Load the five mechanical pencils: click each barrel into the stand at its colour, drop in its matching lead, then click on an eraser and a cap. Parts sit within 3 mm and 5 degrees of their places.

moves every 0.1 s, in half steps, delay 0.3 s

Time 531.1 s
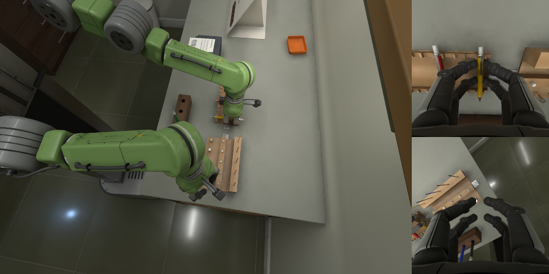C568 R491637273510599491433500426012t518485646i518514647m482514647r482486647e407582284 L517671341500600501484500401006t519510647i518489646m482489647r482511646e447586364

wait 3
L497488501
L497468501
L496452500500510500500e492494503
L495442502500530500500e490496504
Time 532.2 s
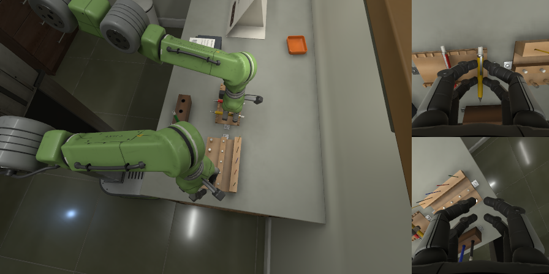C568 R490637273510599491433500426012t518485646i518514647m482514647r482486647e407582284 L517660341501600500466500406006t519510646i518489646m482490647r482511646e443586365

L477464508480548476500
L475468509475548477500
L473470508471546477500
L473474508468544478500
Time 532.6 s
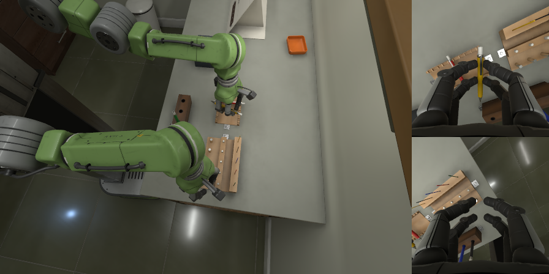C568 R490637273510599491433500426012t518485646i518514647m482514647r482486647e407582284 L514651341513598488436499423006t519510646i518489646m482490647r482511646e431592371

L470480509466544482500
L468484510464544483500
L465486511460542486500
L463488511459540489500
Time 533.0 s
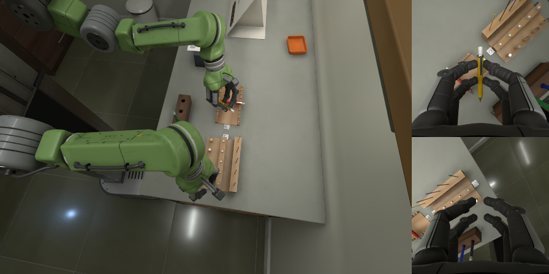C568 R490637273510599491433500426012t518485646i518514647m482514647r482486647e407582284 L509645342520590462415498448006t519510646i518489646m482490647r482511646e420597379

L463492511456538492500
L463496511454538496500
L459496509451532499500
L455498509447520502500
